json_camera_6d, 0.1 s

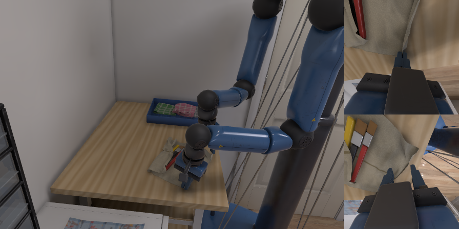R 137 149 919, 4 90 43, 96 -16 25, 48. L 49 244 791, -12 81 58, 83 40 -38, 2. Base. Camera 583, 6 -90 -44
{"right": {"position": [0.137, 0.149, 0.919], "rotation": [-0.292, -0.404, 0.867, 0.956, -0.158, 0.248], "gripper": 0.048}, "left": {"position": [0.049, 0.244, 0.791], "rotation": [0.539, -0.434, 0.722, 0.834, 0.398, -0.383], "gripper": 0.002}, "base": [0.000, 0.000, 0.000]}

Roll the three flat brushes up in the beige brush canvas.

{"right": {"position": [0.122, 0.151, 0.913], "rotation": [-0.438, -0.392, 0.809, 0.899, -0.205, 0.387], "gripper": 0.054}, "left": {"position": [0.049, 0.244, 0.791], "rotation": [0.539, -0.435, 0.722, 0.834, 0.398, -0.383], "gripper": 0.003}, "base": [0.000, 0.000, 0.000]}
